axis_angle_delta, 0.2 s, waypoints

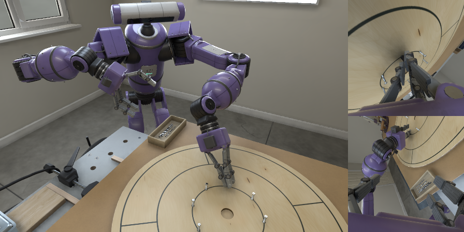R 533 -92 246, 29 76 -58, -20 -54 -82, 128. L 832 111 75, 68 11 -72, 38 79 48, 6. Camera 1270 -190 625, -82 23 -52, 27 96 0

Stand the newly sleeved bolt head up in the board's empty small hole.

right position: 0.0 0.0 0.0
left position: 0.0 0.0 -0.2; gripper: 2.5
